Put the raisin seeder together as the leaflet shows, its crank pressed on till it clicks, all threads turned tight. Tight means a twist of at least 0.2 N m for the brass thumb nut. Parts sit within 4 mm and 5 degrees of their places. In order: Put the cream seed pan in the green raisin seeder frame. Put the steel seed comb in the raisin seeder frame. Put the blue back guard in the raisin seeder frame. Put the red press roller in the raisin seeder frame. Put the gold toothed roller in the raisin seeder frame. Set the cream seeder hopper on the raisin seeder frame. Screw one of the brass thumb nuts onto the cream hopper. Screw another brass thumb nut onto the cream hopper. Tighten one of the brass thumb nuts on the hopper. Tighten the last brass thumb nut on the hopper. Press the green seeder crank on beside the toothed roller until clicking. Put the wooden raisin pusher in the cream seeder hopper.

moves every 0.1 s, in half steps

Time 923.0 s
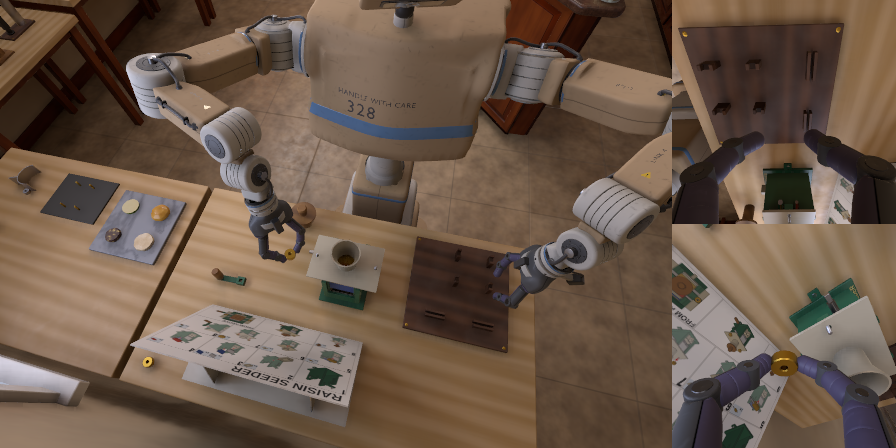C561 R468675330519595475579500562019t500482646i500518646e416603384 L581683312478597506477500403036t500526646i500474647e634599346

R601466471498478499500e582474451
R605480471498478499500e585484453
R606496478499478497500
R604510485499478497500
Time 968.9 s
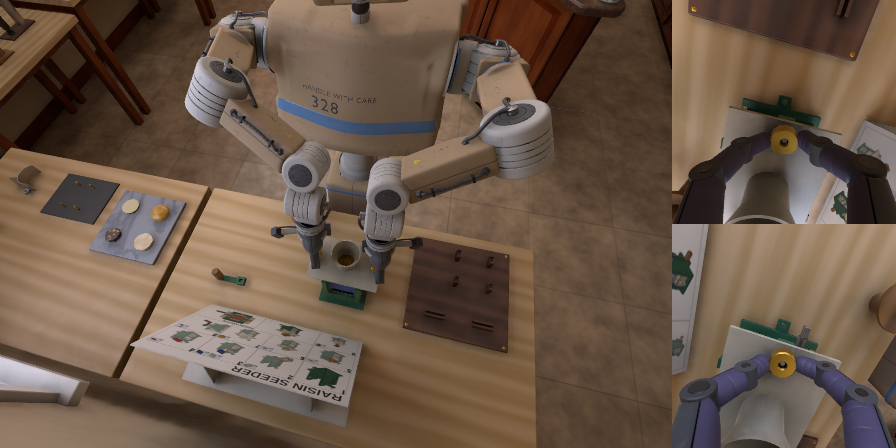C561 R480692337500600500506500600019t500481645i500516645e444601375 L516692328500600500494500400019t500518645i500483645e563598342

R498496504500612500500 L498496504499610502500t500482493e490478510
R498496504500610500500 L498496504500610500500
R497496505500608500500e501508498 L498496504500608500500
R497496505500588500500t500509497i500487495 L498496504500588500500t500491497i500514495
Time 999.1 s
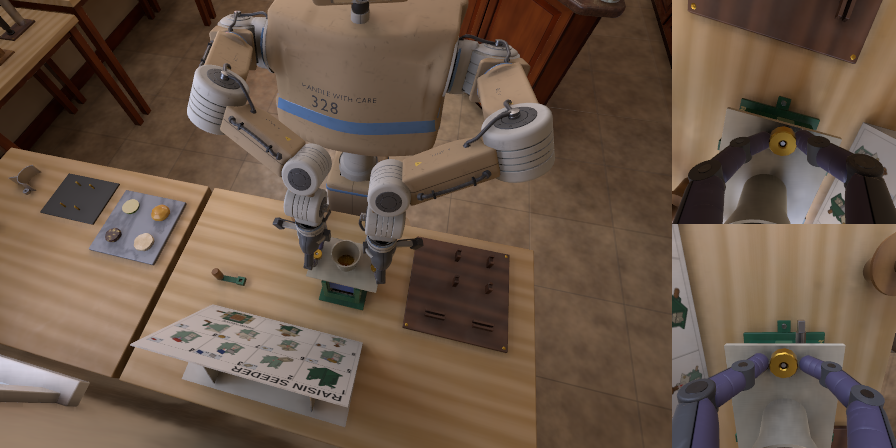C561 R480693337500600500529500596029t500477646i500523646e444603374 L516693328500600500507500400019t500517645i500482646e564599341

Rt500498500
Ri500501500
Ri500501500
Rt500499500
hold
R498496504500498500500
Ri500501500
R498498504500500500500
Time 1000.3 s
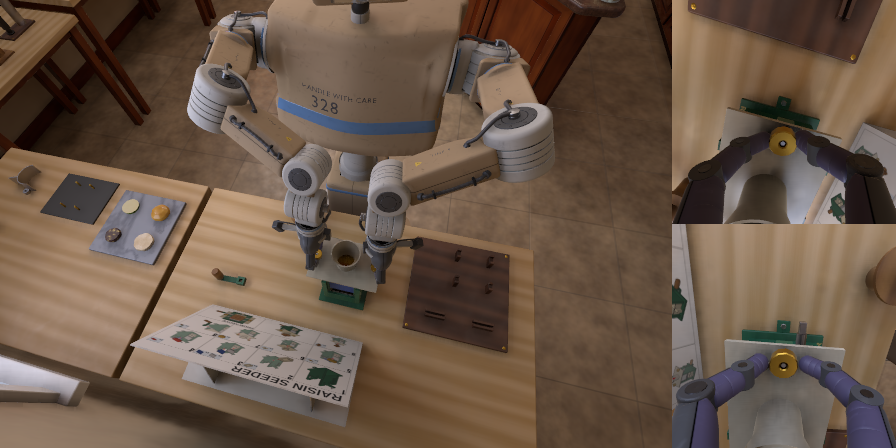C561 R480693337500600500517500598028t500477646i500522646e444603374 L516693328500600500507500400019t500517645i500482646e564599341

R498498504500442500500t500504501i500496501
R498498504500460500500t500505500
R498498504500486500500i500495500
Rt500506498i500491497
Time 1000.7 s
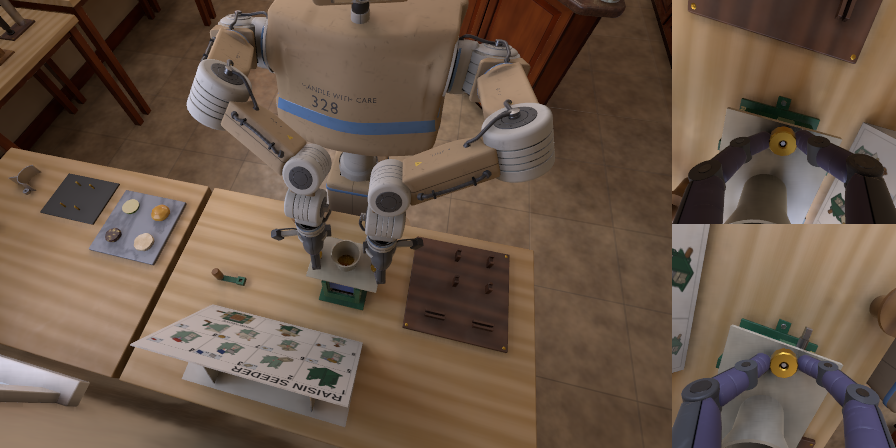C561 R480693337500600500493500600023t500480646i500520647e445601374 L516693328500600500507500400019t500517645i500482646e564599341

Rt500519491i500472486
R500498504498500499500t500530484i500458474
Rt500526487i500463479
R500496504500508500500 L500496504500508500500
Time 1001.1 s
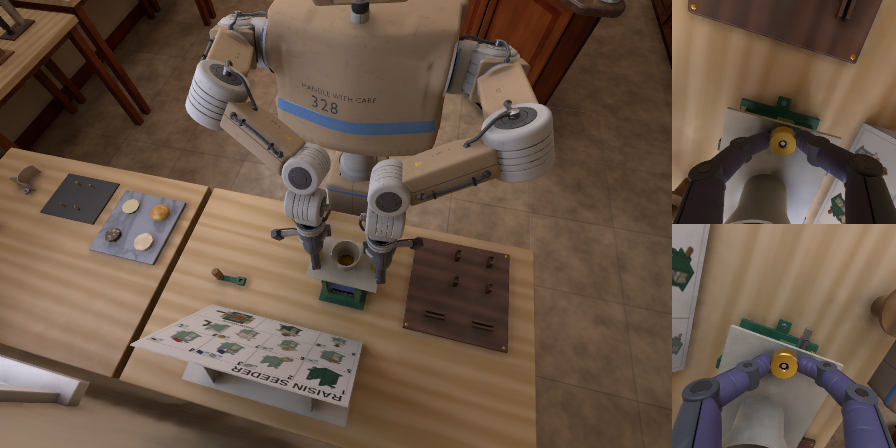C561 R480693337500600500494500600018t500482645i500517646e444601374 L516693328500600500506500400019t500517645i500482646e564599341

R500496504500516500500i500463479 L500496504500516500500
R500496504500518500500 L500496504500518500500
R498496504500520500500 L498496504500518500500
R498496504500522500500 L498496504500518500500
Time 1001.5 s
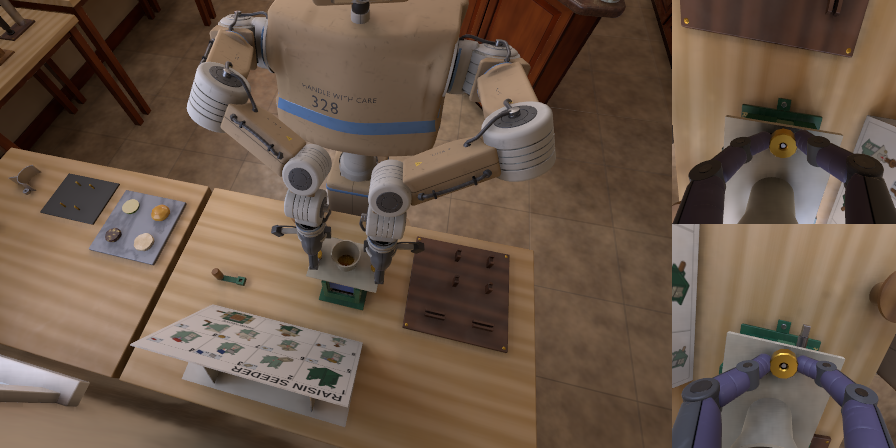C561 R480693337500600500508500600018t500482645i500517646e444602374 L516693328500600500494500400018t500517645i500482646e564599341

R498496504500522500500 L495496504499518502500
R498496504500522500500 L494496506499518502500
R498496504498520499500 L493496505500518500500
R498496504498520499500e504500500 L493496505500518500500
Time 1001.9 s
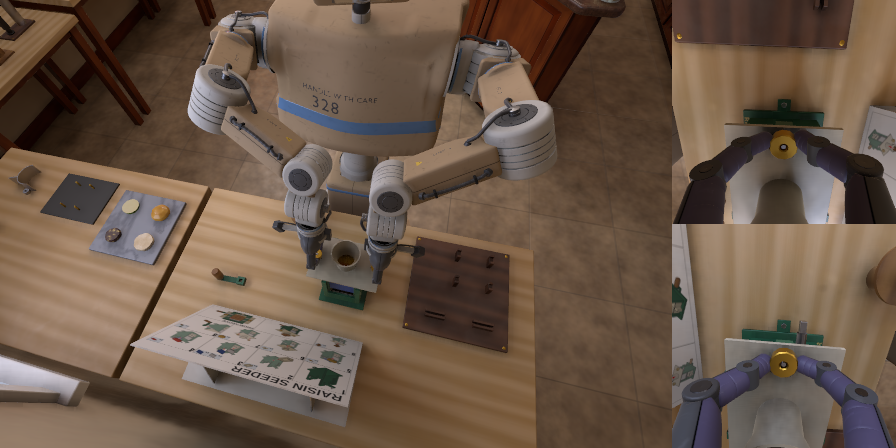C561 R480693337500600500522500597018t500482645i500517646e444603374 L517693328500600500481500402017t500517645i500483646e563598342

R498496504500520500500 L493496505500516500500t500479490i500531484
R495496504500514500500 L493496505499510502500
Ri500465480 L493496505499506502500
Rt500524488i500466481
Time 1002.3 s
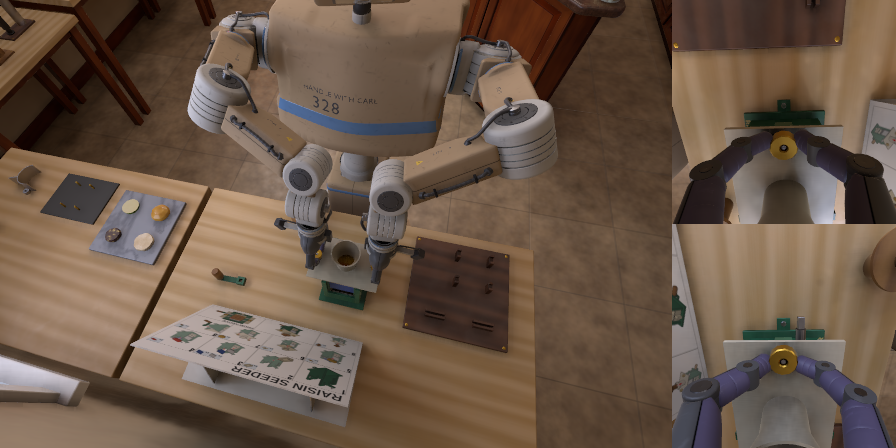C561 R481693337501600500530500595017t500482645i500516646e444603374 L517693327500600500475500403017t500517645i500483646e563598342

Li500530485
Rt500518492i500474488 Lt500484494i500523490
Rt500506498i500491497 Lt500495498i500508497
Rt500499500i500501500 Lt500501500i500499500
Rt500497500i500503500 L493496505t500503500i500497500
Rt500496500i500504500 Lt500504500i500495500
Lt500505500i500495500
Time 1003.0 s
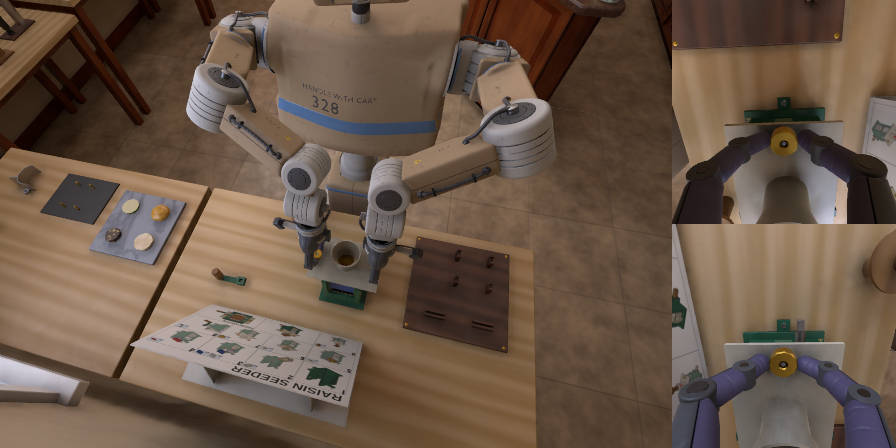C561 R480693337500600500530500595025t500478646i500520646e443602374 L516693328500600500475500403025t500521646i500480646e563598342

Lt500505500i500495501
Ri500502500 Lt500503500i500498501
Rt500499500i500503500
L501496503500498500500
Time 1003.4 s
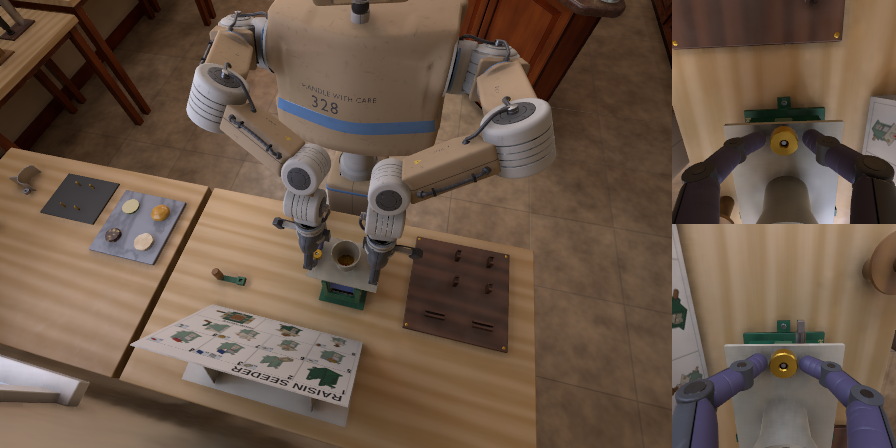C561 R480693337500600500530500595029t500477646i500522646e444602374 L516693328500600500475500403033t500525646i500476647e563598342

Rt500499500
hold
L498498504
Rt500499500
hold
L501496503500498500500t500499500i500502499
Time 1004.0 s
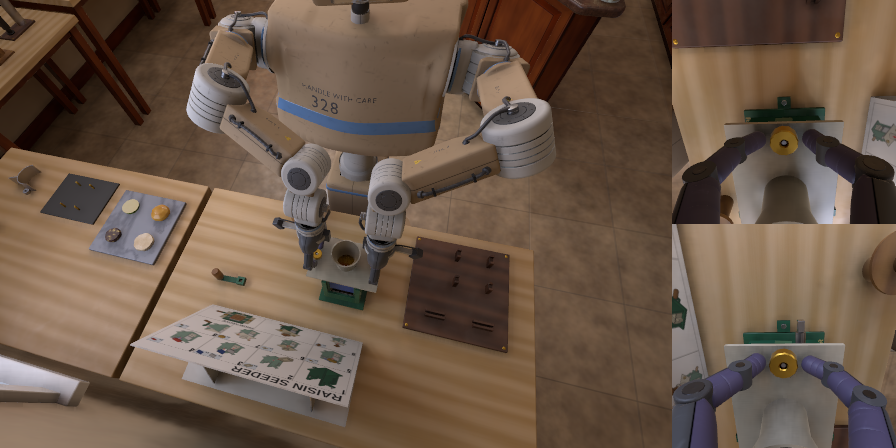C561 R480693337500600500530500595032t500475646i500524646e444602374 L516693328500600500475500403033t500525646i500476647e563598342

L501498503500488500500i500501500
L499498502500476500500
L498498504500460500500
L498498504500448500500e496506498
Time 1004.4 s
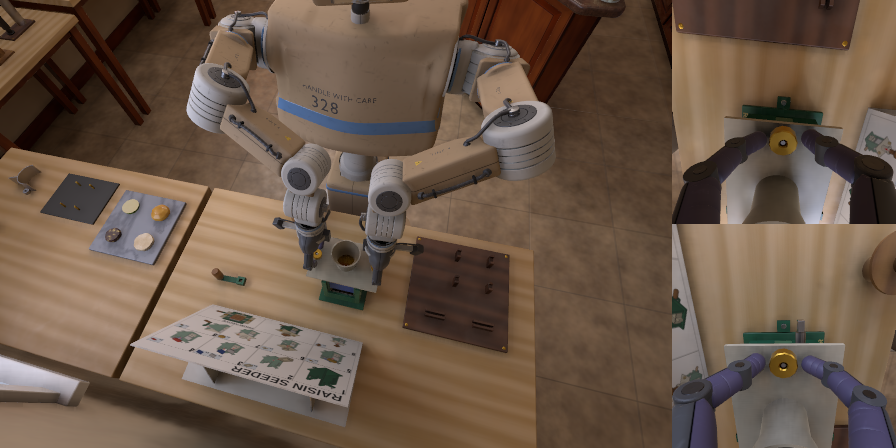C561 R480693337500600500530500595032t500475646i500524646e444602374 L516693328499600500493500400031t500524646i500477647e564599341

L501498503500446500500
L501496503498450499500t500495500i500505500
L501498503500468500500
L498498504500486500500i500506500
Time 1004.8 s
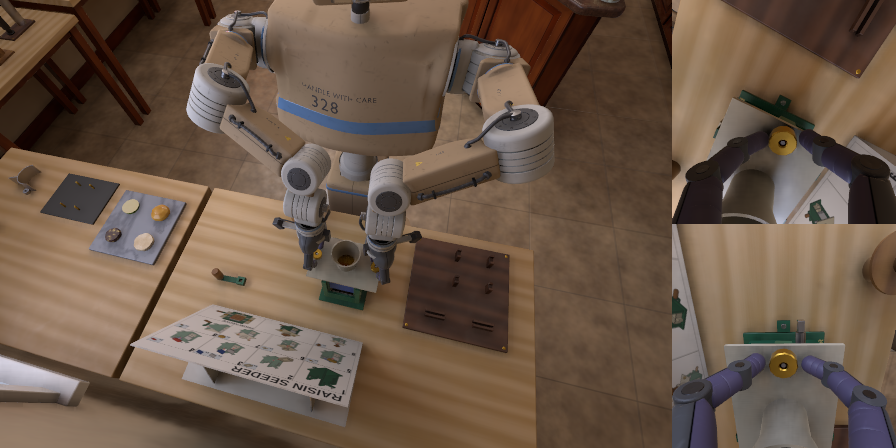C561 R480693337500600500530500595032t500475646i500524646e444602374 L516693328499600500527500404025t500521646i500479647e564600341

Lt500498500i500501499
Lt500488496i500519493
Lt500477489i500534482
Lt500471484i500542474
L501496503500508500500t500474486i500540476
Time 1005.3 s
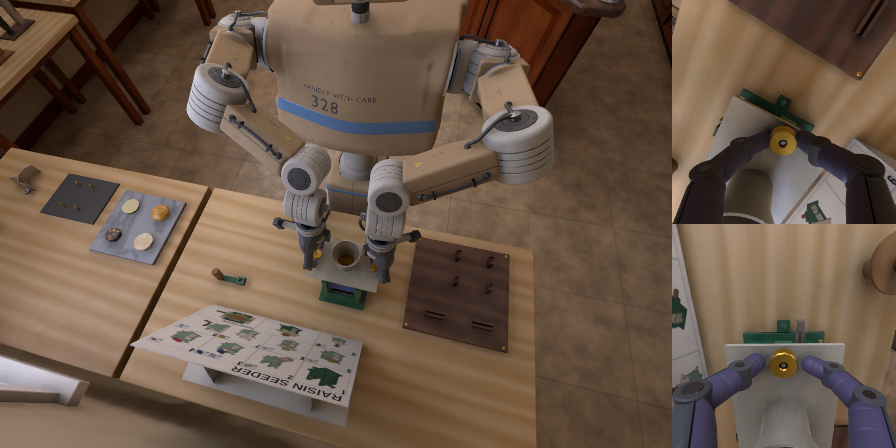C561 R480693337500600500530500595032t500475646i500524646e444602374 L516693328500600500529500404019t500517645i500482646e564600341

L501496503500516500500t500474487i500540477
L500496504500520500500
L500494504500522500500
L501496503500522500500
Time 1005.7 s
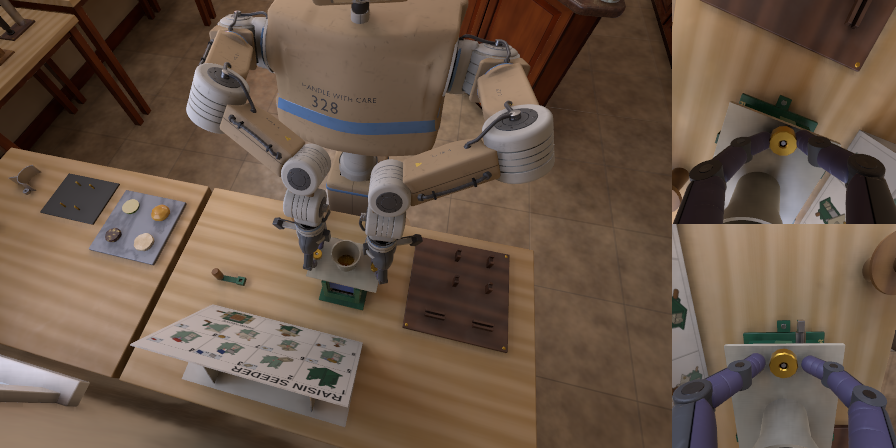C561 R480693337500600500530500595032t500475646i500524646e444602374 L516693328499600500515500401018t500517645i500482646e564600341

L501496503498520499500i500538478
L499494502498522499500t500475488i500538479
L498496504500522500500
L498496504500522500500
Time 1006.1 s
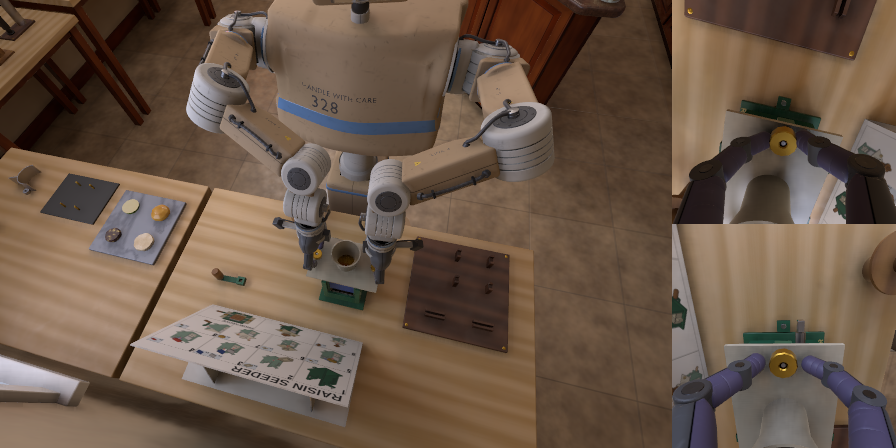C561 R480693337500600500530500595032t500475646i500524646e444602374 L516693328500600500500500400019t500517645i500482646e563599341

L499496502500522500500
L501496503500522500500t500476488i500537480
L500496504500522500500
L501496503498514499500
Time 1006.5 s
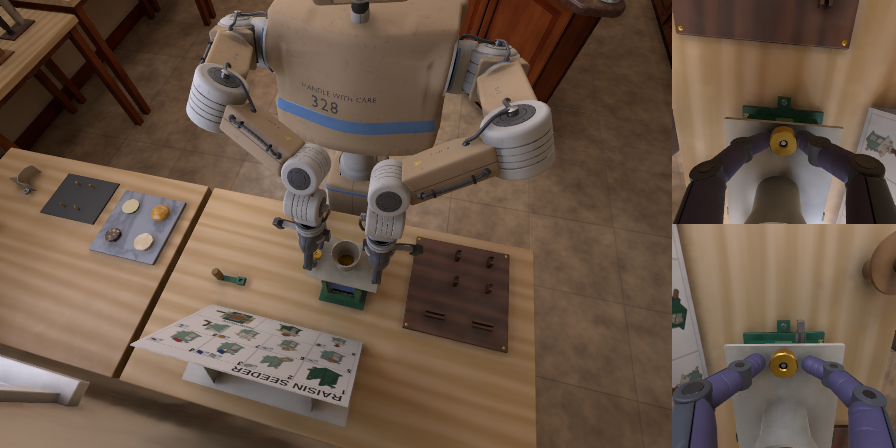C561 R480693337500600500530500595032t500475646i500524646e444602374 L516693328500600500485500401019t500517645i500482646e563598341

hold
hold
L501496503500502500500
L501496503500504500500
L501496503500510500500
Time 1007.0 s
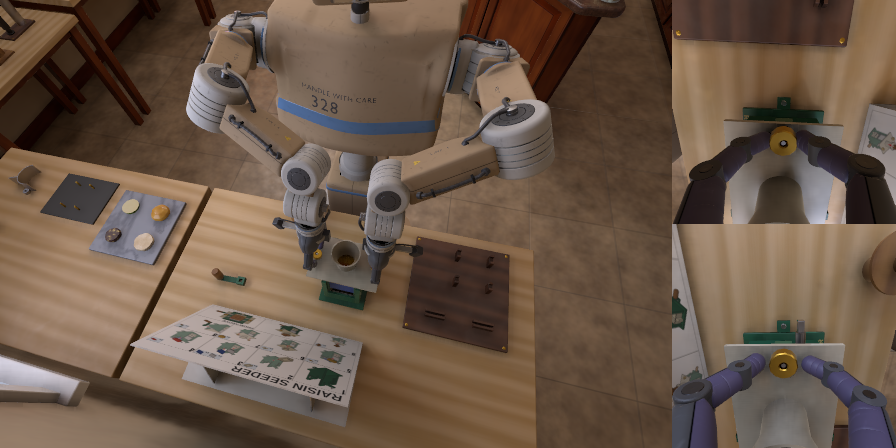C561 R480693337500600500530500595032t500475646i500524646e444602374 L516693328500600500483500401019t500517645i500482646e563598342

L500496504500516500500
L498496504500514500500
R498498504 Lt500477489i500535481
Li500534482
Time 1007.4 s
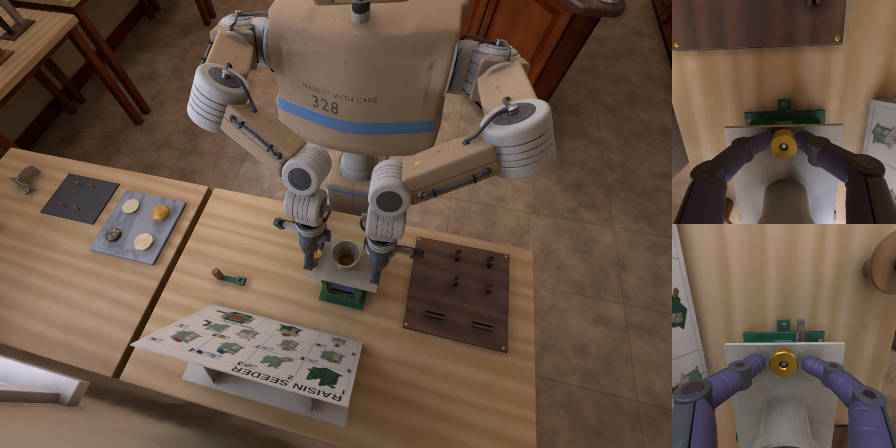C561 R480693337500600500530500595032t500475646i500524646e444602374 L516693328500600500475500403018t500517645i500483646e563598342

Lt500478489i500533482
Lt500483493i500526488
Lt500494498i500509497
Lt500501500i500499500
Lt500503500i500497500
Lt500505500i500496500
hold
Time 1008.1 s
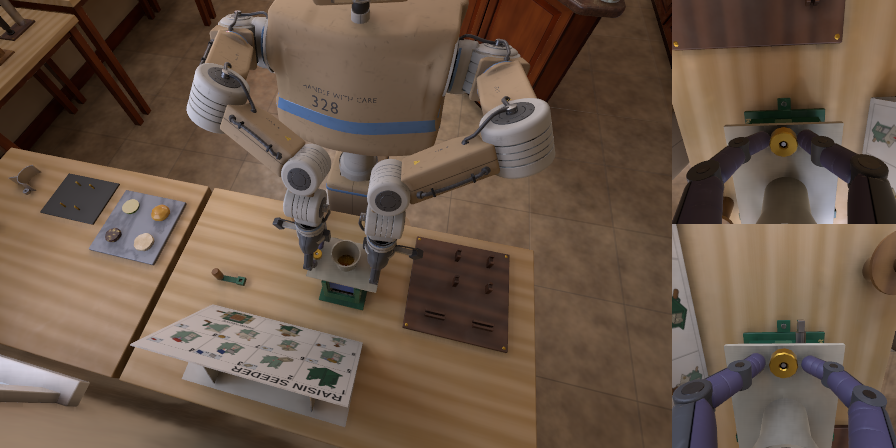C561 R480693337500600500530500595032t500475646i500524646e444602374 L516693328500600500475500403025t500521645i500479646e563598342

Lt500502500i500498500
Lt500501500i500498500
Lt500501500i500498500
Lt500502500
L500496504500498500500
hold
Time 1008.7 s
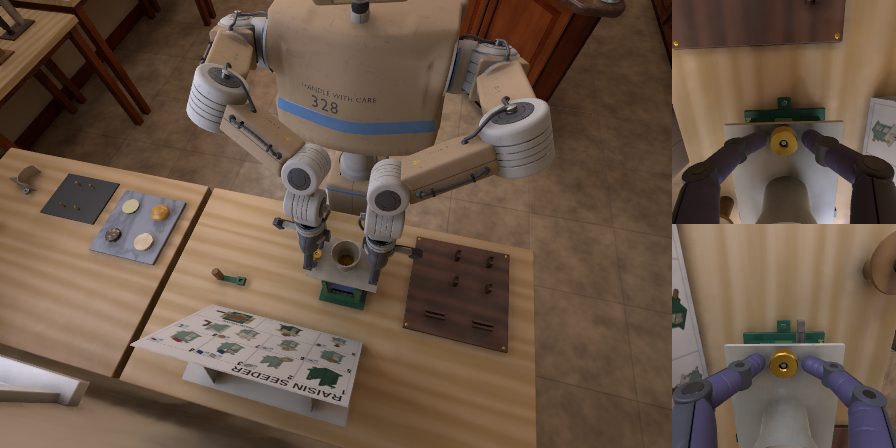C561 R480693337500600500530500595032t500475646i500524646e444602374 L516693328500600500475500403032t500524645i500476646e563598342

L499498502
L499498502
hold
Li500501500
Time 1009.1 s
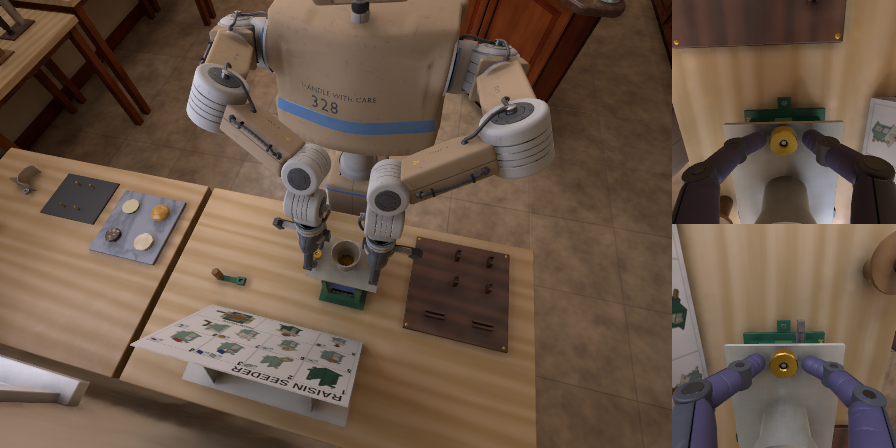C561 R480693337500600500530500595032t500475646i500524646e444602374 L516693328500600500476500403032t500525645i500476646e563598342

R500498504500504500500t500504499i500494499 L501498503500504500500t500497500i500506499
R500498504500510500500t500499500i500500501 L500498504500510500500t500501500i500501500
R499498502500520500500t500505499i500493498 L500498504499518502500t500496499i500506498
R499498502500526500500t500503501i500497501 L499496502499524502500t500495501i500504501
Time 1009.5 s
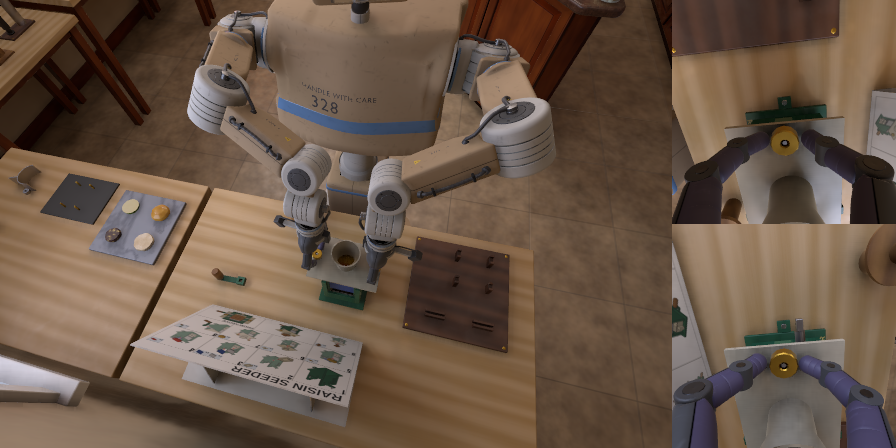C561 R480693337500600500540500592026t500477645i500520646e444603374 L516693328499600500466500406027t500523645i500480646e563597342

R500498504500518500500t500509501i500496501 L499496502500516500500t500491501
Rt500503499i500493498 Lt500502501i500499501
Rt500517492i500473487 Lt500489495i500520491
R500500504500498500500t500529483i500456471 Lt500476486i500538477
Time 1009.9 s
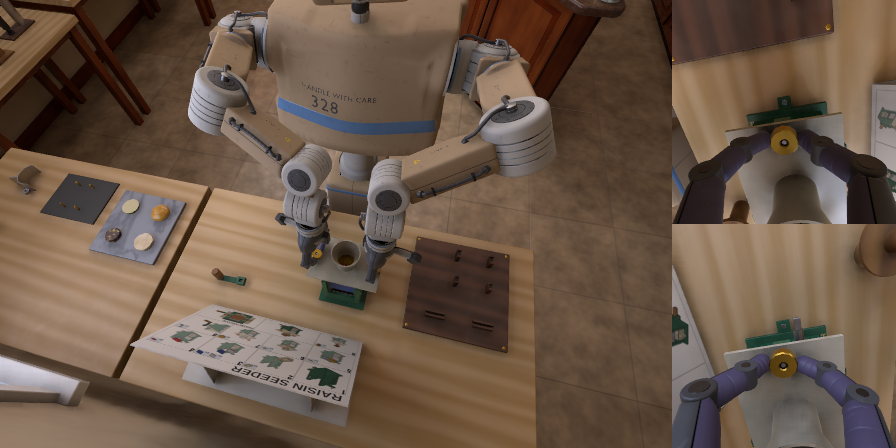C561 R480693337500600500545500589019t500481645i500517645e444604374 L516693328500600500462500408021t500519645i500482646e563597342

Rt500532481i500455468 Lt500467480i500546467
R498496504500500500500t500532481i500455468 Li500546468
R498496504500508500500t500534480i500453466 L501496503498508499500t500466480i500547466
R498496504500518500500 L501496503498518499500t500467481i500548466
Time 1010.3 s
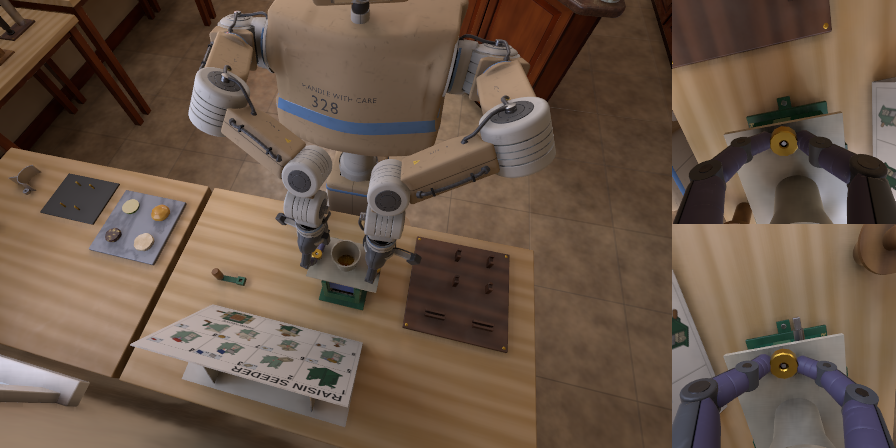C561 R480693337500600500548500587018t500482644i500517645e444604374 L516693328500600500458500409018t500517644i500483645e563597342

R500496504500522500500t500533481 L501494503500522500500
R500496504499522502500 L501494503500522500500
R498496504499524502500 L501496503500522500500e493492505
R498496504500524500500 L500496504500524500500
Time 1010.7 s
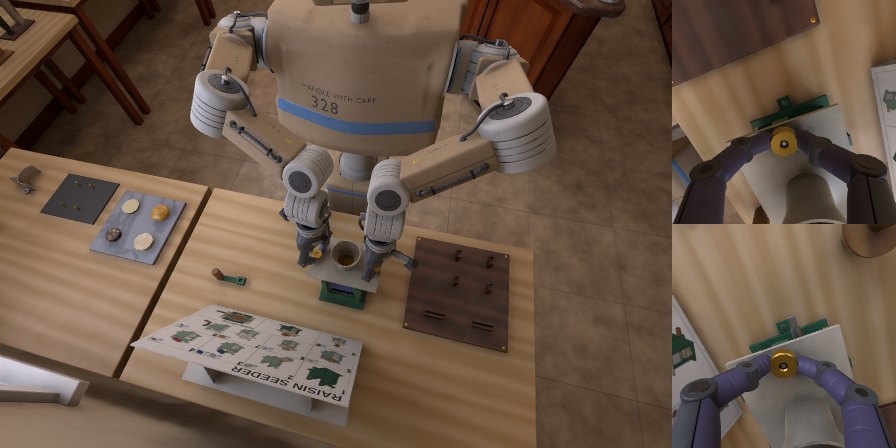C561 R480693337499600500562500578018t500482644i500517645e444605373 L516693328500600500444500417018t500518644i500483645e562596343

R498496504498524499500 L500494504500524500500
R500496504498526499500 L498496504500526500500
R500496504500526500500e506496501 L500496504499526502500
R500496504500524500500 L500494504499524502500
